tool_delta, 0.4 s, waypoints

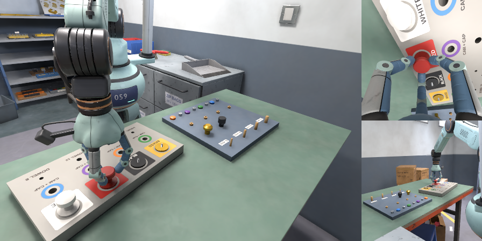R -150 316 340, 0 100 -1, -3 1 100, 33, tips 0 -25 147, 22 12 147, -21 12 147. Base. Camera 383, 2 47 88, 100 -4 0

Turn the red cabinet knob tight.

R500501501500500503481t500530484i465480475m534481476
